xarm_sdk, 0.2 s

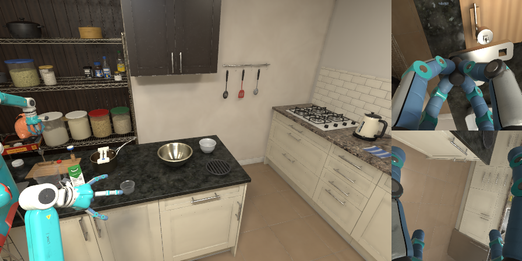R 461 -119 343, 69 38 -61, 70 -55 45, 126, tips 0 -73 123, 72 0 123, 0 72 123, -72 0 123. L 89 818 244, 1 2 -100, 42 -91 -2, 12, tips 0 12 122, 12 0 123, 0 -13 122, -13 0 123. Base. Camera 509 -753 886, 40 80 -44, 90 -44 1
right.set_servo_cartesian([461.2, -119.2, 342.8, 143.6, -40.4, 77.4])
right.set_gripper_position(850)
right.move_thumb(0.0, -72.6, 123.2)
right.move_index(72.4, 0.0, 123.3)
right.move_middle(0.0, 72.4, 123.3)
right.move_ring(-72.4, 0.0, 123.3)
left.set_servo_cartesian([88.6, 818.5, 244.1, -179.0, -1.2, 24.7])
left.set_gripper_position(79)
left.move_thumb(0.0, 12.0, 122.3)
left.move_index(11.9, 0.0, 122.7)
left.move_middle(0.0, -13.1, 122.2)
left.move_ring(-13.2, 0.0, 122.9)
base.move(0.0, 0.0, 0.0)

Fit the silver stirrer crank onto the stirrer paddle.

right.set_servo_cartesian([461.3, -119.2, 342.8, 143.6, -40.4, 77.4])
left.set_servo_cartesian([89.1, 819.8, 239.0, -178.9, -1.2, 24.2])
left.set_gripper_position(4)
left.move_thumb(0.0, -3.3, 113.3)
left.move_index(-12.3, 0.0, 106.4)
left.move_middle(0.0, 10.2, 106.9)
left.move_ring(11.1, 0.0, 106.6)
base.move(-0.2, 0.0, 0.0)
